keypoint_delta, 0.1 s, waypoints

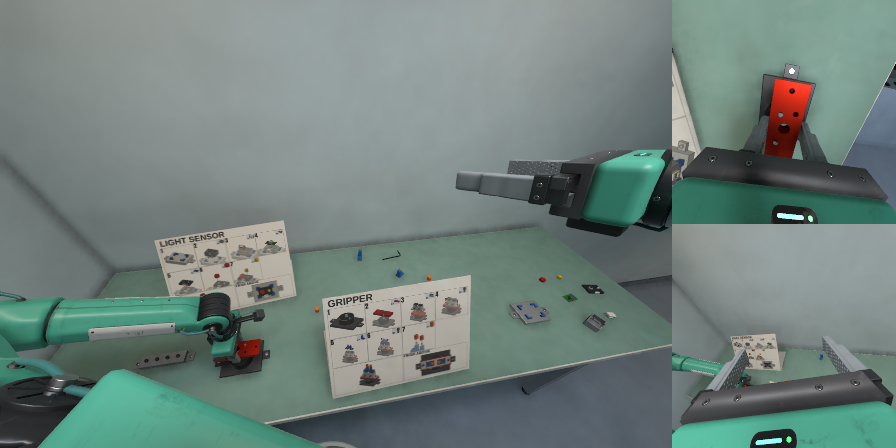R 201 131 256, -51 32 80, 86 11 51, 110. L -291 707 273, -1 100 -1, 15 -1 -99, 44. Base. Head 15 40. Camera 1637, 0 64 77, 100 0 0

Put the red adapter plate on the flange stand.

R500500500 L500502500498500509501500490 B500500500
